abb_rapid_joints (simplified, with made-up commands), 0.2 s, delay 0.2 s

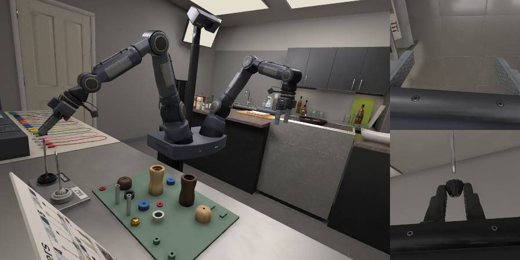R joints 54 7 -41 101 4 14 5, 35 -743 1071, -10 -63 -77, 99 -15 0, 22. L joints -14 24 1 83 -20 79 20, 483 167 1139, 0 0 -100, 0 100 0, 110. Torso joints 573. Base. Camera 837 -842 1291, -67 70 -25, 70 70 11
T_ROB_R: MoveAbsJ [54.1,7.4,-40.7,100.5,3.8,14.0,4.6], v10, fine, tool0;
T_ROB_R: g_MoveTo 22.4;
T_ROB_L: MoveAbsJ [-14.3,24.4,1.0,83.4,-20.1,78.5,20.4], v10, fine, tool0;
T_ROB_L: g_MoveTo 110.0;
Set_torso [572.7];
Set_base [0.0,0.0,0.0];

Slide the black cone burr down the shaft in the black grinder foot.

T_ROB_R: MoveAbsJ [56.4,8.5,-38.6,101.4,6.4,12.2,2.4], v50, fine, tool0;
T_ROB_R: g_MoveTo 14.6;
Set_base [0.0,-0.1,0.0];
